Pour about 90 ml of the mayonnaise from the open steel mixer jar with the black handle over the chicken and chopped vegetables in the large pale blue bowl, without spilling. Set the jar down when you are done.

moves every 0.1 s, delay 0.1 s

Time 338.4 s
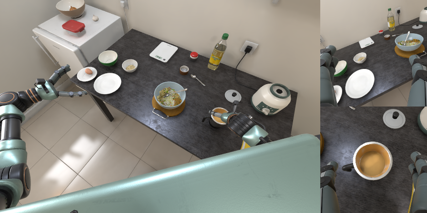C560 R588665339520578559597493477126t500425646i512574647m488574647e616601236 L403626363572520566559531426126t500575645i512426647m488426647e399606254

R498507503499518505500
R498507503499516504500
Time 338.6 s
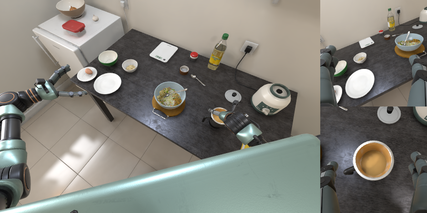C560 R588666340525579556593497464126t500425646i512574647m488574647e610606237 L403626363572520566559531426126t500575645i512426647m488426647e399606254

R499508502499516503500
R499507502499514502500
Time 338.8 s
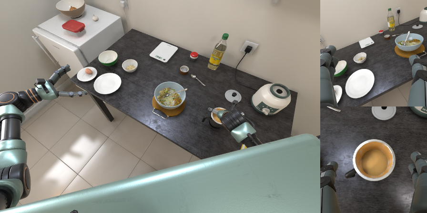C560 R588668340529580552588499453126t500425646i512574647m488574647e604611237 L403626362572520566559531426126t500575645i512426647m488426647e399606254

R499507501499512502500
R500505501499509501500
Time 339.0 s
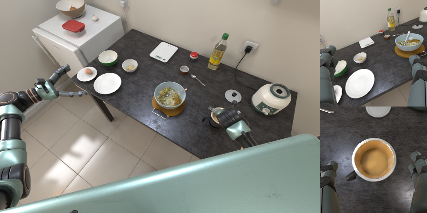C560 R587670341533581548583500444126t500425646i512574647m488574647e599615238 L403626362572520566559531426126t500575645i512426647m488426647e399606254

R500504500500507501500
R501502500500504500500
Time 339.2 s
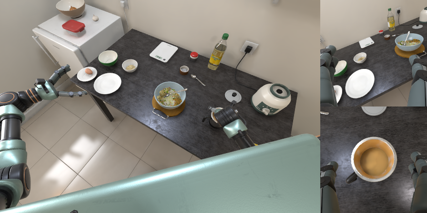C560 R587671341535582546580500439126t500425646i512574647m488574647e595617240 L403626362572520566559531426126t500575645i512426647m488426647e399606254

R501501499500502500500
hold
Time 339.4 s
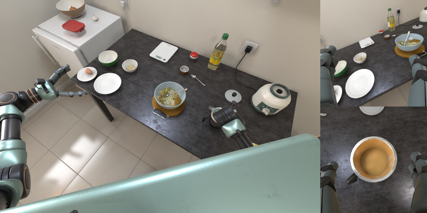C560 R587671341536582545578500437126t500425646i512574647m488574647e594618240 L403626362572520566559531426126t500575645i512426647m488426647e399606254

R500499499
hold
R503506502
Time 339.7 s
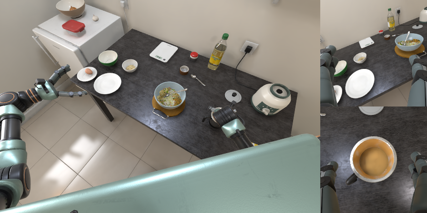C560 R587672341536582545578500437126t500425646i512574647m488574647e593618240 L403626362572520566559531426126t500575645i512426647m488426647e399606254

R505515504
R507522505
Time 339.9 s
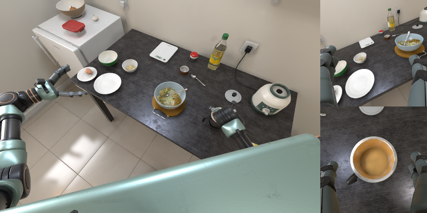C560 R588672342536582545578500437126t500425646i512574647m488574647e593618241 L403626362572520566559531426126t500575645i512426647m488426647e399606254

R506524506
R506523506
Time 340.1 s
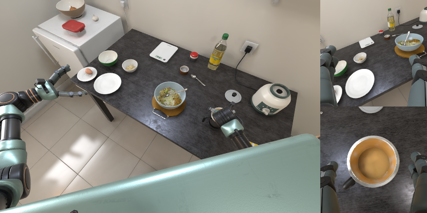C560 R589677343536582545578500437126t500425646i512574647m488574647e592618242 L403626362572520566559531426126t500575645i512426647m488426647e399606254

R505520505
R504516503
